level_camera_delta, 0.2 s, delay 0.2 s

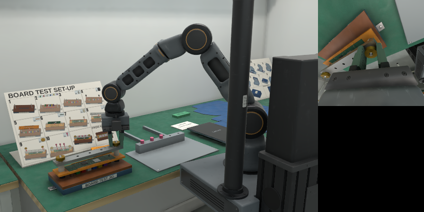R -160 417 1105, 0 100 0, 97 0 23, 27. Base. Camera 1322, 0 25 97, 100 1 0

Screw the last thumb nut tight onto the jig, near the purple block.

R501501501499603501493 B500500500
